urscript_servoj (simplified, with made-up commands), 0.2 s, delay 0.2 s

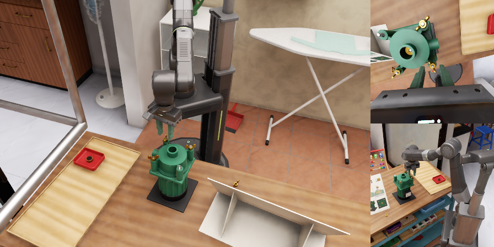R joints -69 31 80 0 69 31, 301 444 259, 0 1 -100, 61 -79 -1, 34. Torso joints 483. Base. Camera 552 1203 1037, -29 -68 -67, -92 38 2
servoj([-1.1998, 0.5428, 1.3889, 0.0043, 1.2020, 0.5395])
rq_move(176)
set_torso([0.483])
set_base([0.000, 0.000, 0.0000])

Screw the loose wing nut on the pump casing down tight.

servoj([-1.1990, 0.5713, 1.4181, 0.0041, 1.1481, 0.5140])
